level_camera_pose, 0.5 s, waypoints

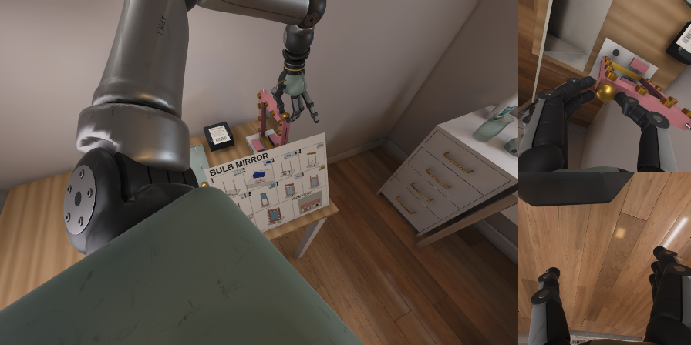R 261 1115 -313, 8 99 -9, 73 1 69, 126, tips 0 -79 143, 23 77 145, 0 78 144, -23 78 145. L 99 429 588, 0 100 0, -72 -1 70, 32, tips 0 26 145, 23 -24 146, 0 -24 147, -23 -103 129. Base. Head 49 53. Camera 1486, 0 80 60, 100 0 0
R565779172508599491573501569126t500500500i500500500m500500500r500500500 L525607397500600500428499570032t500500500i500500500m500500500r500500500 B500500500 E500500

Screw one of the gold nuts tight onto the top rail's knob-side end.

Rt500499499 L523607397500600500406500467032
